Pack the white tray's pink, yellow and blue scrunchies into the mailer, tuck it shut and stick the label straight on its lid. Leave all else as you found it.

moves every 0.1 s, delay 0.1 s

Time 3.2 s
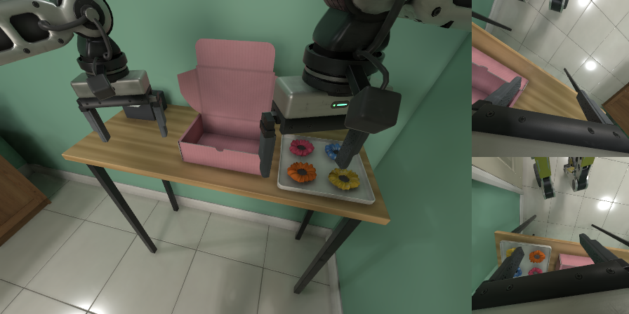C542 R524553301500600500401500486110e595510298 L444564335500600500401500486110e397519281

hold
R500498500 L500498500
R500493500e500493500 L500493500e500493500
R500485500e500485500 L500485500e500485500
R500479500e500479500 L500479500e500479500
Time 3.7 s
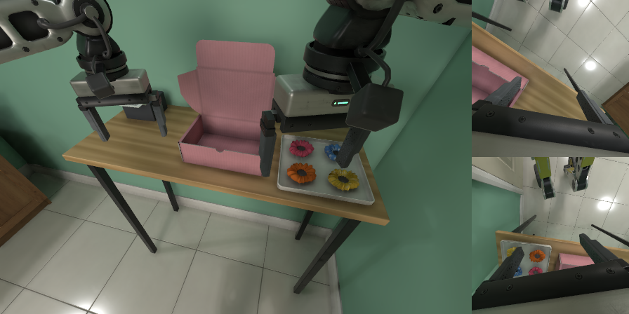C542 R524553301500600500401500486110e595511297 L444564335500600500401500486110e397520281

R500475500e500477500 L500475500e500477500
R500473500e499476500 L500473500e501476500
R500476500e500478500 L500476500e500477500
R500478500e500478500 L500478500e500478500
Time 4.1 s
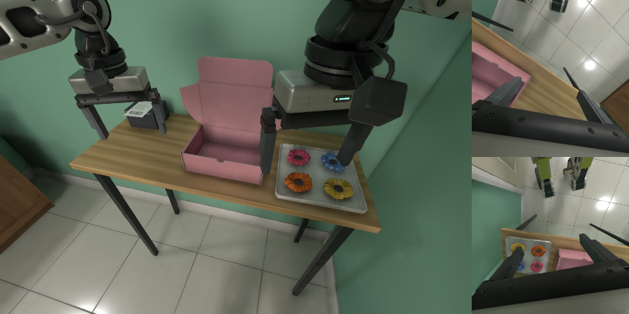C542 R524552301500600500401500486110e595511297 L444562335500600500401500486110e398520282

R500480500e500478500 L500479500e500479500
R500479500e500478500 L500479500e500479500
R500479500e500479500 L500479500e500478500
R500479500e500479500 L500480500e500479500
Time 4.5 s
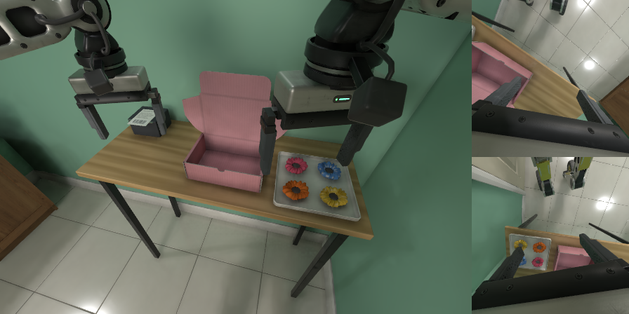C542 R524552301500600500401500486110e595511297 L444562335500600500401500486110e398520282

R500480500e500479500 L500480500e500479500
R500481500e500480500 L500481500e500480500
R500485500e501482500 L500485500e499482500
R500492500e501489500 L500492500e499489500
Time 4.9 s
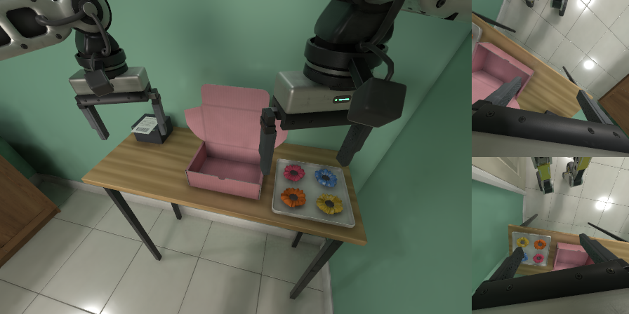C542 R524552301500600500401500486110e595511297 L444563336500600500401500486110e398519281

hold
hold
hold
hold
hold
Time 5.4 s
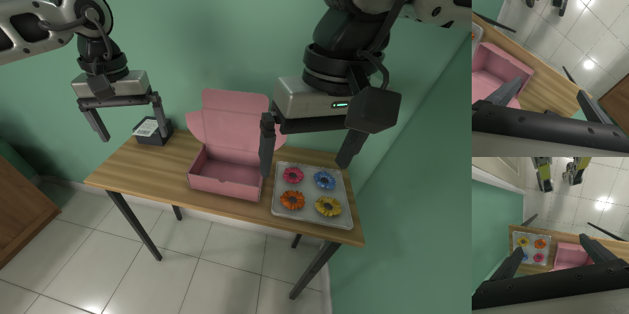C542 R524553301500600500401500486110e595510297 L444564335500600500401500486110e397519281

B500500503
B500500510
B500500521
B500500532
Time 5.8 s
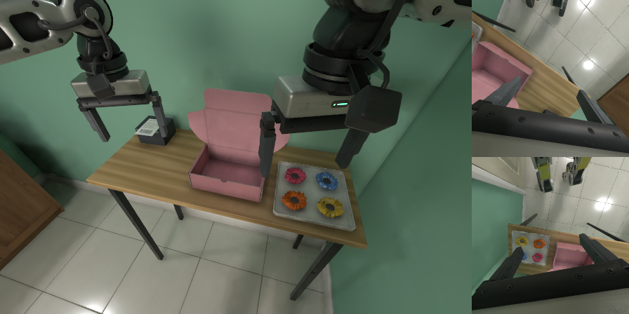C542 R524553301500600500401500486110e595510297 L444564335500600500401500486110e398519282

L499500500 B500500542
R499500500 L499500499 B500500550
L499500499 B500500558
B500500566
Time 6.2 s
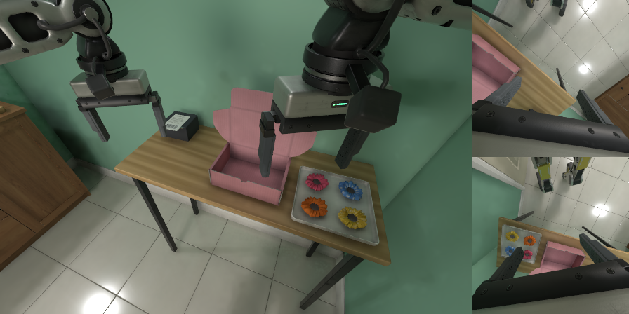C542 R524553301500600500401500486110e596510295 L444564335500600500401500486110e398519283

L499500500 B500500572
B500500576
B500500579
B500500581
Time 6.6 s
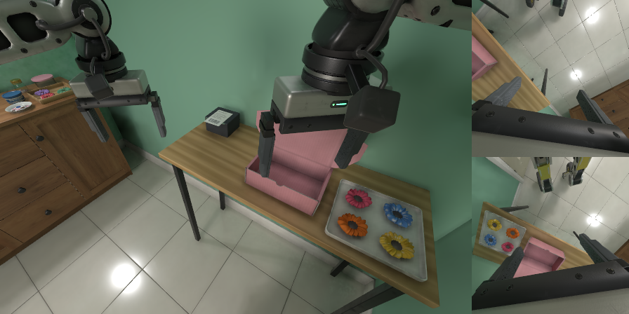C542 R524553301500600500401500486110e597510295 L444564335500600500401500486110e399519284

B500500581
B500500579
B500500577
B500500573
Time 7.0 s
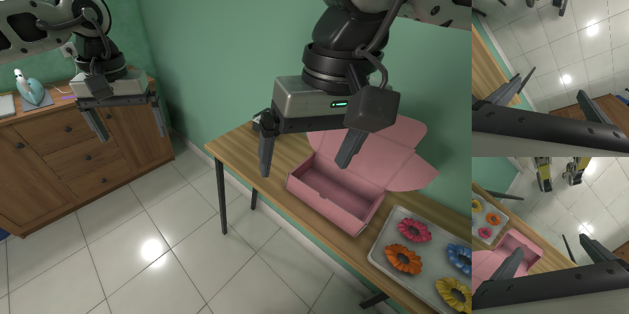C542 R524553301500600500401500486110e597510295 L444564335500600500401500486110e399519284

B500500568
B500500561
B500500553
B500500544
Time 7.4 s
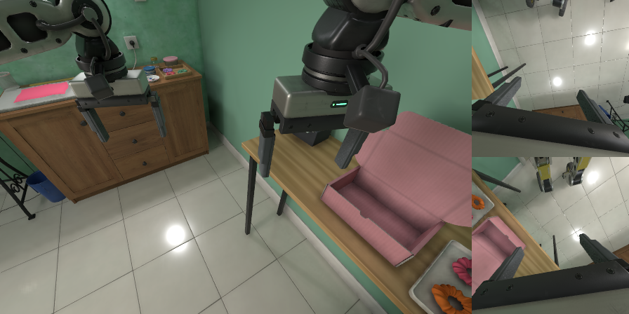C542 R524553301500600500401500486110e596510296 L444564335500600500401500486110e398519283

L501499500 B500500535
B500500525
B500500514
R501500500 L501500501 B502500505
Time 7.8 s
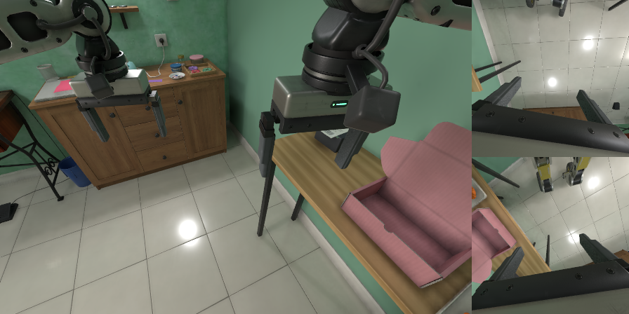C542 R524553301500600500401500486110e595510297 L444564335500600500401500486110e397519282

B510500500
B524500499
B538500500
B550500500
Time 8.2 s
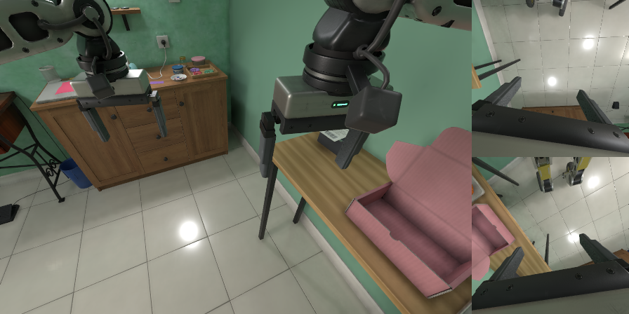C542 R524553302500600500401500486110e595510296 L444564336500600500401500486110e397519280

B557500500
B561500500
B562500500
B559500500
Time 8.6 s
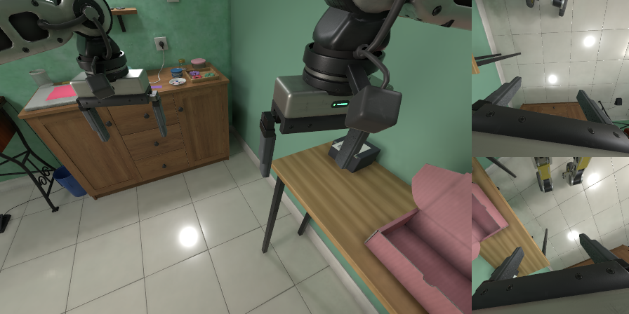C542 R524553301500600500401500486110e595510294 L444564336500600500401500486110e398519278

B552500500
B542500500
L501499498 B530500500
B516500500
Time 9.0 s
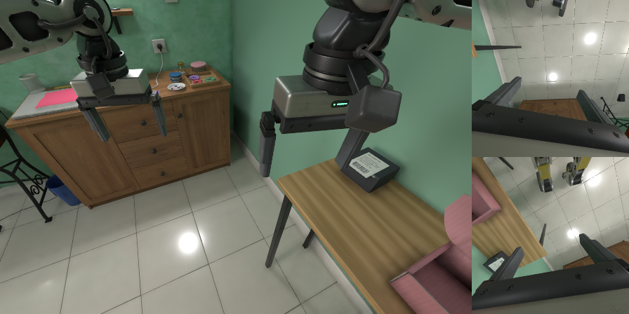C542 R524553301500600500401500486110e595510295 L444564335500600500401500486110e398519279

B504500498
B499500493
B498500485
B500500476
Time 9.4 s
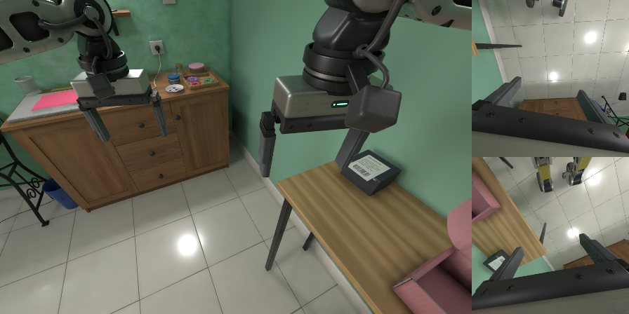C542 R524553301500600500401500486110e594510299 L444564336500600500401500486110e397519281

R501500501 B501500467
L501500500 B501500459
B500500453
B500500446
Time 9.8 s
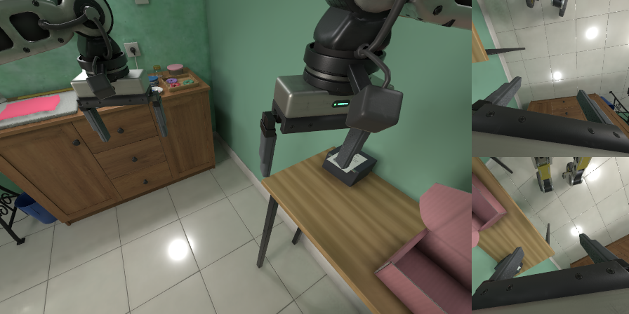C542 R524553301500600500401500486110e594510299 L444564335500600500401500486110e396519280

B500500440
L501500501 B500500434
R501500500 B500500429
B500500425
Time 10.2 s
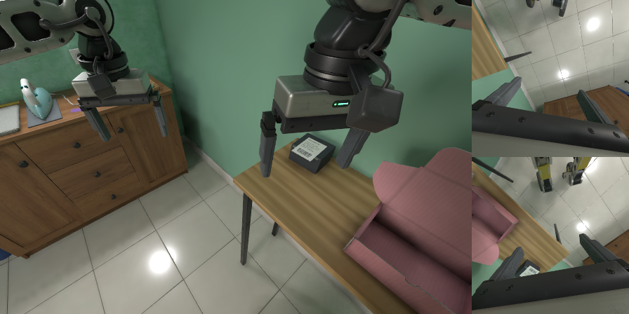C542 R524553301500600500401500486110e593510300 L445564336500600500401500486110e396519279

B500500422
B500500419
B500500417
B500500416
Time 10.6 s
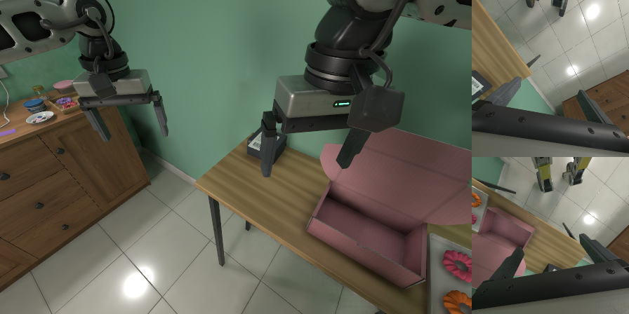C542 R524553301500600500401500486110e593510300 L445564336500600500401500486110e396519278

B500500416
B500500417
B500500418
B500500421
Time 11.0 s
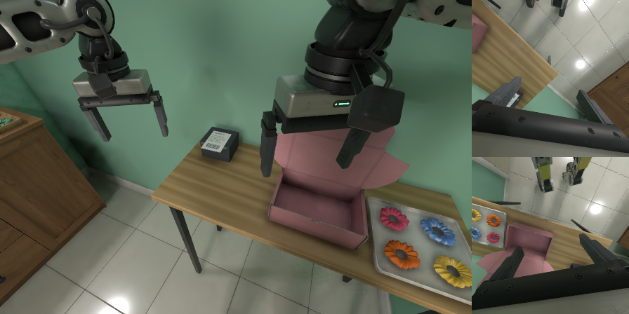C542 R524553301500600500401500486110e593510300 L445564336500600500401500486110e396519279

B500500424
B500500428
B500500433
B500500439
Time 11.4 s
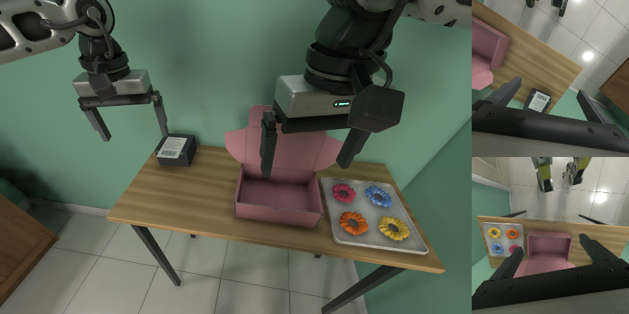C542 R524553301500600500401500486110e593510300 L445564336500600500401500486110e396519279

B500500445
B500500451
L499500500 B500500458
R499500500 B500500466
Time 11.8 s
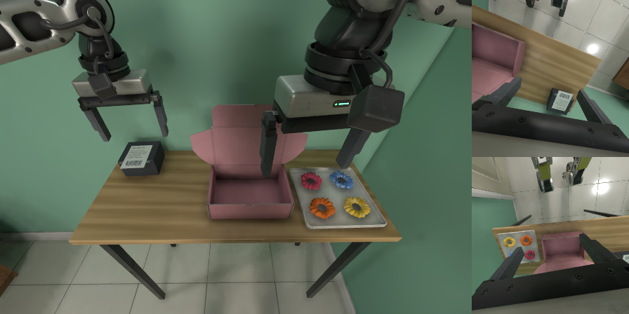C542 R524553301500600500401500486110e594510299 L445564336500600500401500486110e397519280

B500500474
L499500499 B500500482
R499500500 L499500499 B500500490
hold
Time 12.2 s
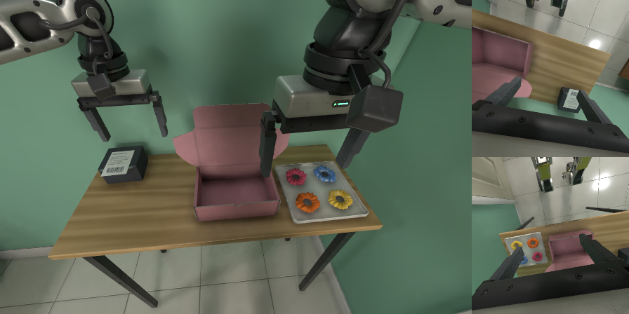C542 R524553301500600500401500486110e595510298 L444564335500600500401500486110e397519281

hold
hold
hold
R504503502499503501485 L504502496498500497460
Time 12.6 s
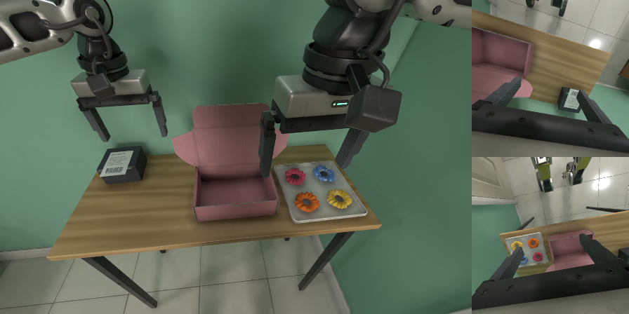C542 R524553301500600500401500486110e595510298 L444564335500600500401500486110e397519281

R509508503497507502500 L508505491496499493460
R516516504493512505500 L516508484493497486460
R521522504488518508500 L525508477490496479461
R520527500483524513500 L534504472486493471500
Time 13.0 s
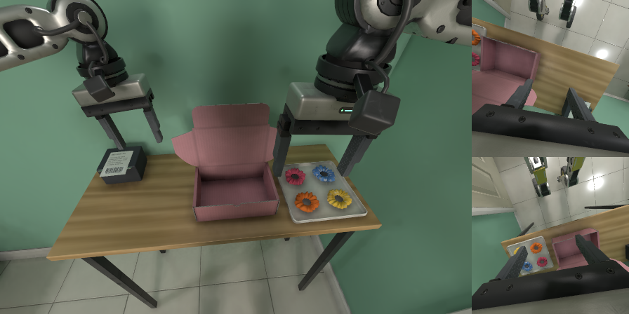C542 R529558303494600493400494499095e600514295 L449566330515599493402514482053e396522280

R515529496480527518500 L540496470483489466500
R504523494479528522500 L541485473481486464500
R493514495480529525500 L539475479480483465500
R485505499480529526500 L534467489479480466500e488522485
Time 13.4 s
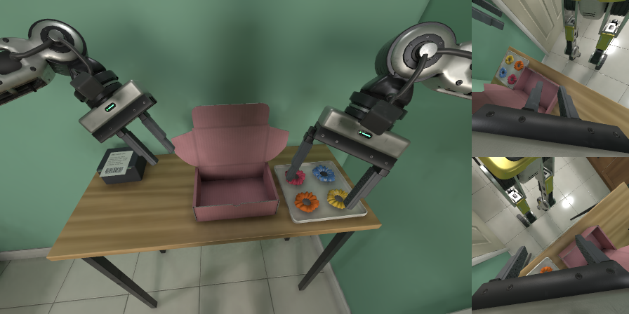C542 R533568301460588473413473542095e615527281 L466563319562575477424550459031e389533276

R481497505481529527500 L528462498478479467500e490519486
R480490515482530526500 L521459508476479468500e491517486
R482486524482531525500 L515458515475478470500
R487484533482532524500 L508459523474478472500
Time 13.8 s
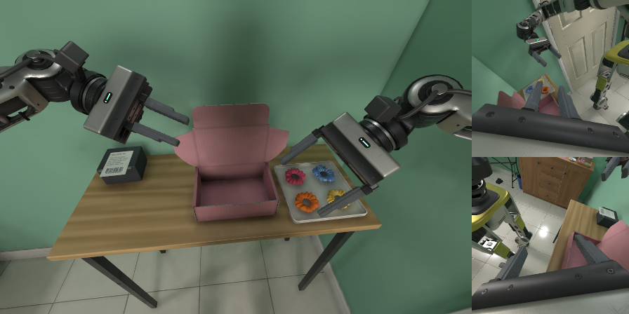C542 R525567305420557480454465582095e622533269 L477547319594530485469556423031e385541270

R493485540482533522500 L501462529473478474500
R501489547482535520500 L495467534472478476500
R508493551481536518500 L490472537471479477500
R517501553480536515500 L485478540470480477500
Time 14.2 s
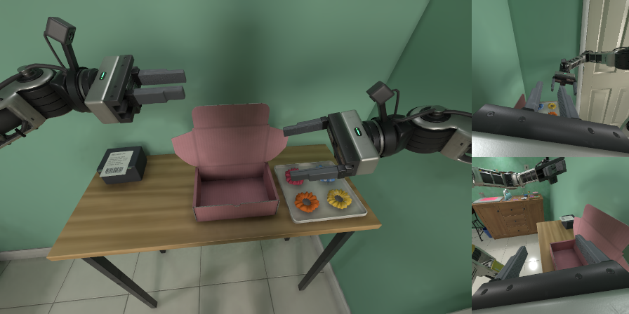C542 R523561323405527514510484598095e624534263 L477531332599493512514522404031e383547266

R524508553479536513500 L481484542469480477500
R532518550478536511500 L476490543468481478500
R538527546476536509500 L473496542467481478500
R543534540475536508500 L470505542467481479500
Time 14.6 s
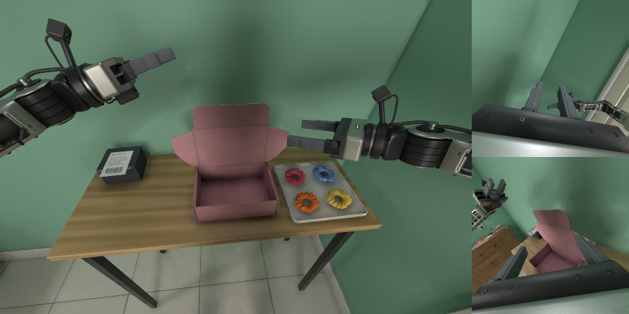C542 R535567345419522555558520578095e624536262 L468525350585476547539469414031e383550264

R544538535474535509500 L469514541466481480500
R541537532473534512500 L467522540466479480500
R537534529472533515500e495508512 L465529537465478481500
R532533525473532517500 L463537535463477483500e500481507
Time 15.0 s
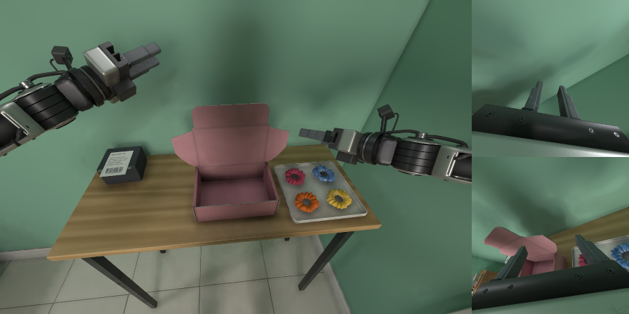C542 R553582360449538577580554526095e623537263 L454532367559486579542421455031e382549264

R527533520473531518500 L463543533462476485500e502476510
R521530517474531519500 L467551525459477488500
R517529513475530518500 L471555516456479491500
R512526508476528517500 L482547503455484494500e514474521
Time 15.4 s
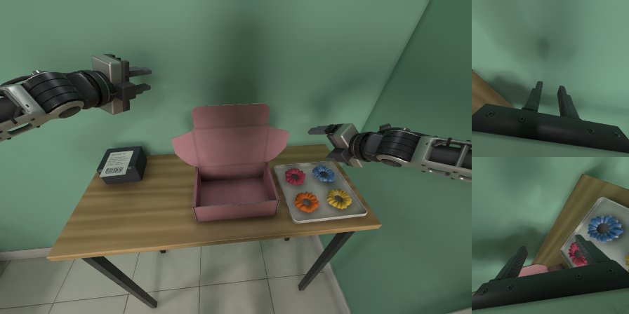C542 R564596368472559576560572466095e620541270 L439551379531528591527406520031e383539268

R507522504478526516500e495503510 L496536492456489494500e520484523
R503521502478526516500 L514521484456493491500
R499521500477528517500 L531503479455495487500
R495520497476530517500 L546486476457495485500
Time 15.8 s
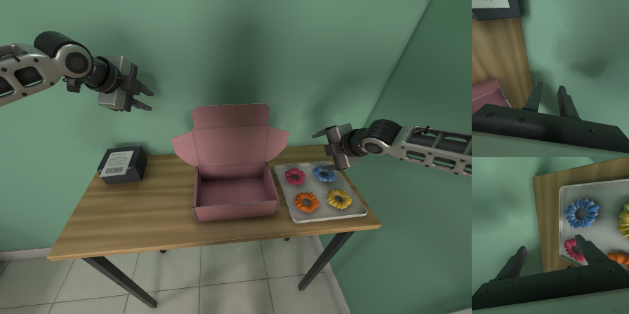C542 R566606370483577561520564426095e616543278 L440564376525576560511436576031e391530278

R491518494476531517500 L553473476461493487500
R485515492476531516500 L550468477467491491500
R481513489476530516500 L542472478473492494500
R480510488478526514500 L529480483481494497500
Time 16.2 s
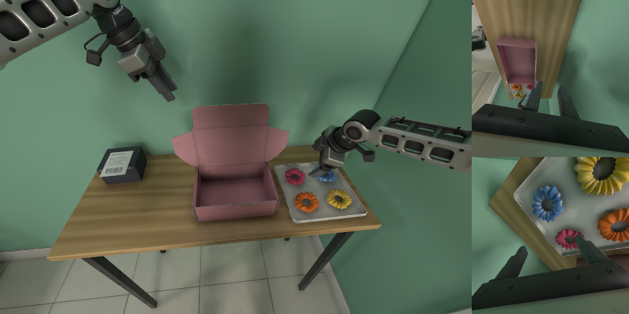C542 R561613367484591538469532410095e609547286 L461553366536592517494484599031e412521291

R481507489481521511500 L518487488488497499500
R485504491485516507500 L510493493494499499500
R490502494490510504500
R494501497495505502500
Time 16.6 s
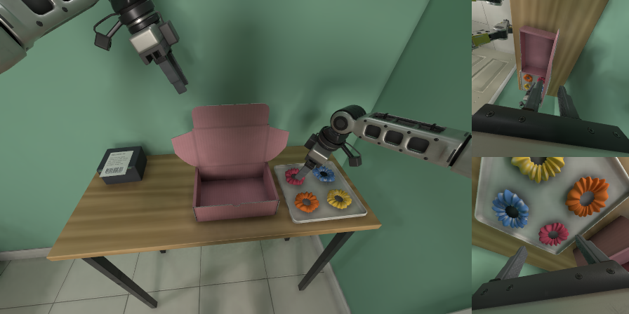C542 R554616363479596519441503419095e603549292 L468548362537593504490500599031e423517294

hold
hold
hold
R499504501
R497510502e497501502
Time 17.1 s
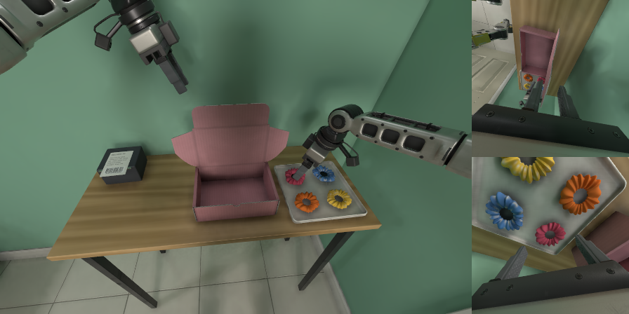C542 R553616362478596517439500421095e602550293 L468548362537593504490500599031e423517294

R495517503500501500500e493504505
R494520504e491506506
R494521504e490509505
R495519504
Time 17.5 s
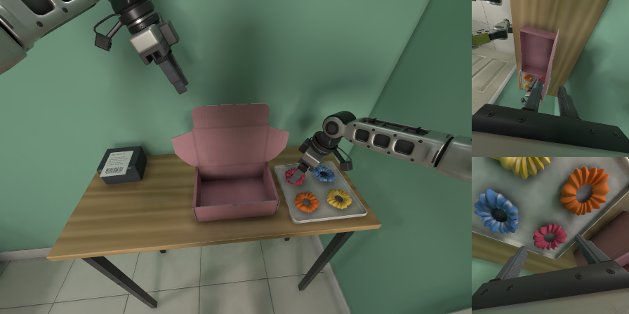C542 R551622363479596517438500421095e600551294 L468548362537593504490500599031e423517294

R496515503
R497511502500500500460
R499508501500500500460
R499505501500500500460
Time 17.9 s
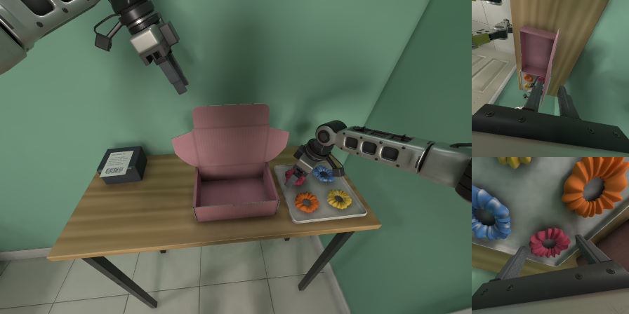C542 R550629365478596517438500421094e596555296 L468548362537593504490500599031e423517294

R499502501501500500490
R499500500501500500490
R500500500500500500490
R500500500500500500490
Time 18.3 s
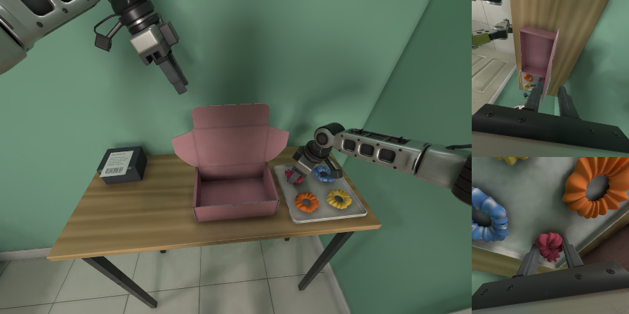C542 R549630365478596518438500421044e596556296 L468548362537593504490500599031e423517294

R500500500500500500490
R501499500500500500490
R501496500500500500490
R501491500500500500490
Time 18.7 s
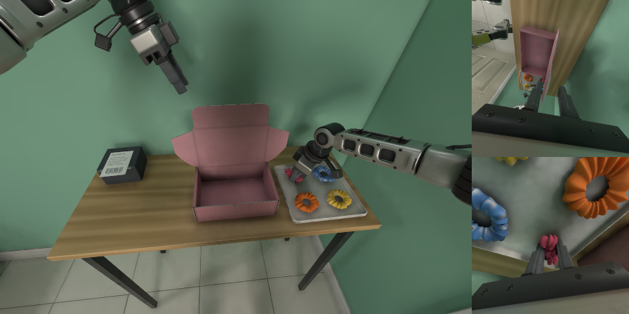C542 R549630365478596517438500421024e596556296 L468548362537593504490500599031e423517294

R501483499500500500490
R502475498500500500493
R503470498
R503471497
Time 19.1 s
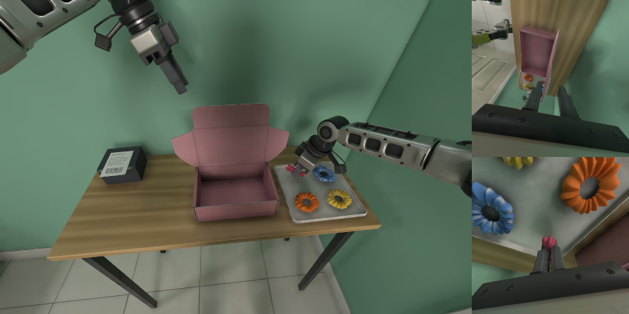C542 R550624364478596518438500421005e598553295 L468548362537593504490500599031e423517294

R502478498
R501486499
R501493500
hold
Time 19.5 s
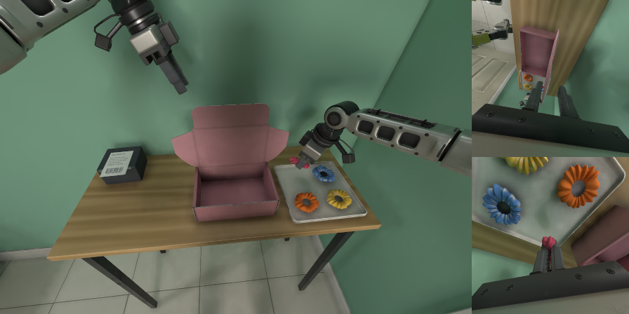C542 R551614364478596518438501421005e601549294 L468548362537593504490500599031e423517294

hold
hold
R502497495499503500500
R503492489499508500500
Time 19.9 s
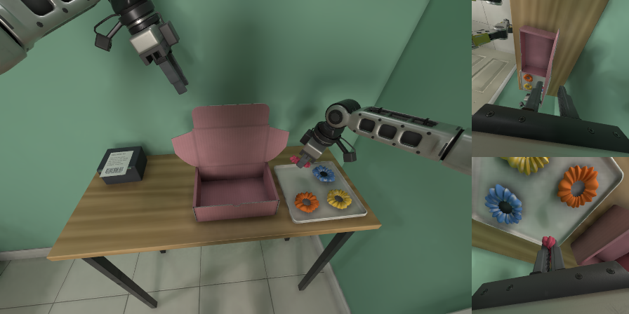C542 R551613363478596517438500422005e601549294 L468548362537593504490500599031e423517294

R501486481499515499500
R496483474499520499500e514490489
R484485472498522499500e507490496
R471488474498522499500
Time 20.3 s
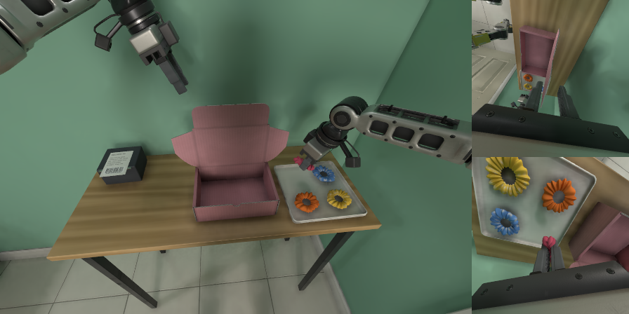C542 R550607354484597520421500438005e606546290 L468548362537593504490500599031e423517294

R458493480498521499500
R449497485498518500500
R443500490498516500500
R441501494499514500500
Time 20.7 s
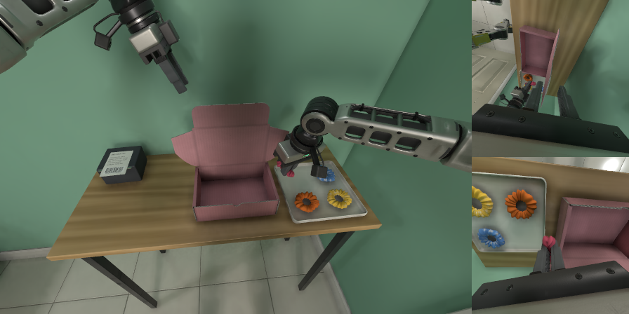C542 R531604346491597521407499463005e600546296 L468548362537593504490500599031e423517294

R440502497499512499500
R441503498499511499500e446505524
R445507500499510500500e447503519
R450512501500509500500
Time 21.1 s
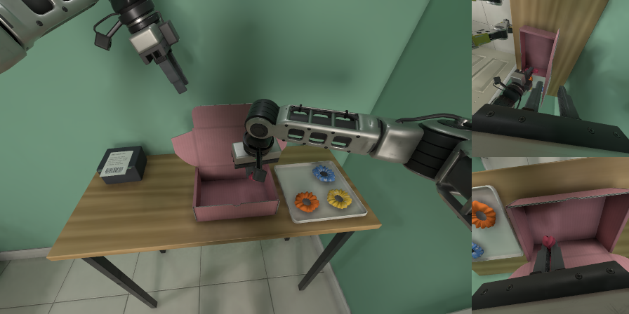C542 R506606345496598521402500480005e579550307 L468548362537593504490500599031e423517294

R457519503500507500500
R464525505500505500500
R473531508500503501500
R481534510
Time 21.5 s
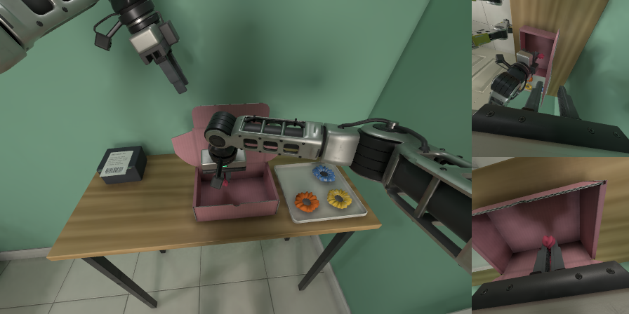C542 R488614347498598521401500490005e559554311 L468548362537593504490500599031e423517294

R489533509
R494528507
R497520505500500500500
R500512504500500500540
